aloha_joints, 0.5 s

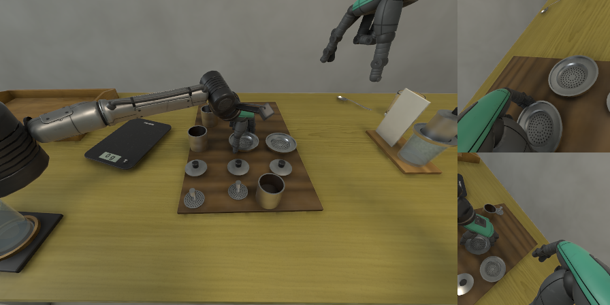R joints 133 59 -84 96 93 -80 20, 598 -228 417, 0 0 -100, 94 35 0, 96, tips 15 -8 124, 24 102 125, 6 102 125, -10 40 66, -21 39 60. L joints 108 20 -92 79 68 -55 37, 664 -43 176, 0 -1 -100, -87 50 -1, 87, tips 15 1 125, 24 -102 125, 6 -100 126, -10 -41 62, -21 -39 57. Torso joints 99. Base. Head 0 24. Camera 239 0 525, 73 0 -69, 0 -100 0
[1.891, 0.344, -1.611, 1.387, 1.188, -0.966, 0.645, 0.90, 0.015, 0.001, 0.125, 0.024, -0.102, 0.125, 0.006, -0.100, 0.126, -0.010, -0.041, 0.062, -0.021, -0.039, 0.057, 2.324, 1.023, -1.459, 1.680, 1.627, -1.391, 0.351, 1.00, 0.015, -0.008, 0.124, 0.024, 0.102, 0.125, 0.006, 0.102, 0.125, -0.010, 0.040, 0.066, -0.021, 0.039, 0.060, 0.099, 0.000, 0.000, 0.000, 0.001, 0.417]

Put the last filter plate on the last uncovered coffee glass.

[1.902, 0.345, -1.600, 1.391, 1.198, -0.982, 0.640, 0.73, 0.016, -0.013, 0.126, 0.023, -0.091, 0.127, 0.007, -0.092, 0.126, -0.010, -0.041, 0.057, -0.021, -0.040, 0.053, 2.324, 1.023, -1.459, 1.681, 1.627, -1.391, 0.351, 1.00, 0.015, -0.012, 0.123, 0.024, 0.106, 0.124, 0.006, 0.106, 0.125, -0.010, 0.040, 0.066, -0.021, 0.039, 0.059, 0.099, 0.000, 0.000, 0.000, 0.000, 0.417]
